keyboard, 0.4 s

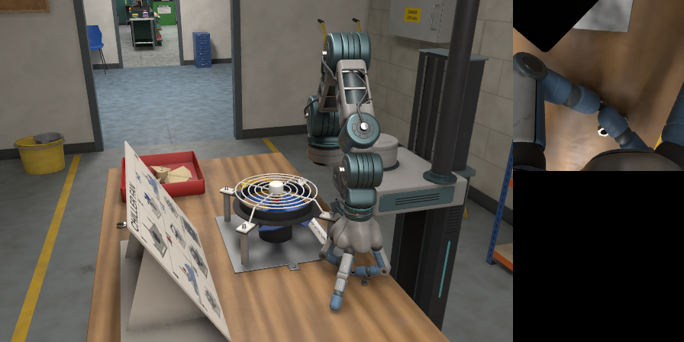R 209 607 837, 0 100 -1, 89 0 -45, 5, tips 0 -11 127, 130 0 131, 0 13 127, -129 0 133. Base. Camera 597, 0 38 92, 100 1 0

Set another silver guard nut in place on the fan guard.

> r11 s1 x5 ring -1 0 -1
